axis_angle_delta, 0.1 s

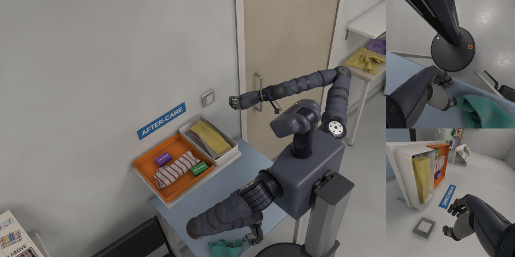R 536 -120 562, 91 3 -40, -4 100 0, 35, tips 15 22 124, 21 72 125, 4 72 125, -13 73 122, -27 74 110. L 162 193 37, 37 53 -77, 44 63 64, 30, tips 15 -25 124, 21 -69 125, 4 -69 125, -13 -70 122, -27 -72 109. Base. Camera -460 776 1763, 60 -37 -71, -63 -77 -13

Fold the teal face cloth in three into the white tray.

right position: 0.0 0.0 0.0; gripper: 3.5; thumb: 0.0 0.0 0.0; index: 0.0 0.0 0.0; middle: 0.0 0.0 0.0; ring: 0.0 0.0 0.0; little: 0.0 0.0 0.0
left position: 0.2 0.1 -0.2; rotation: -0.42 0.17 0.89 0.1; gripper: 3.0; thumb: 0.0 0.1 0.0; ring: 0.0 0.0 0.0; little: 0.0 0.0 0.0
base: 0.0 0.0 0.0
